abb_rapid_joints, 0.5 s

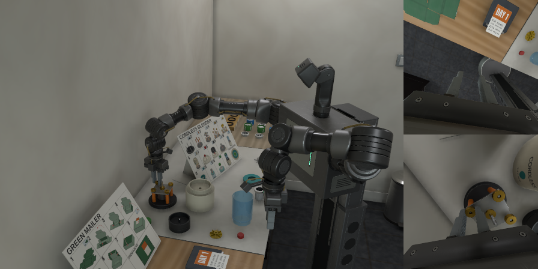R joints 94 36 -114 60 -73 13 77, 621 -422 93, 0 0 -100, -62 79 0, 21. L joints 139 42 -123 121 -74 31 -44, 442 311 326, 0 0 -100, -44 -90 0, 35. Torso joints 741. Base. Camera 1005 1190 1092, -32 -85 -42, -93 36 0
T_ROB_R: MoveAbsJ [94.0,36.0,-113.7,60.3,-72.8,13.2,77.5], vmax, fine, tool0;
T_ROB_R: g_MoveTo 21.2;
T_ROB_L: MoveAbsJ [138.8,41.8,-123.4,120.6,-74.2,30.7,-43.5], vmax, fine, tool0;
T_ROB_L: g_MoveTo 35.3;
Set_torso [740.8];
Set_base [0.0,0.0,0.0];

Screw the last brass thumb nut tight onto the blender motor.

T_ROB_R: MoveAbsJ [91.7,36.0,-109.4,58.5,-75.2,10.8,145.3], vmax, fine, tool0;
T_ROB_R: g_MoveTo 0.4;
T_ROB_L: MoveAbsJ [138.3,42.0,-123.5,121.0,-73.9,30.0,-43.3], vmax, fine, tool0;
Set_torso [745.6];
Set_base [-0.1,0.0,0.0];
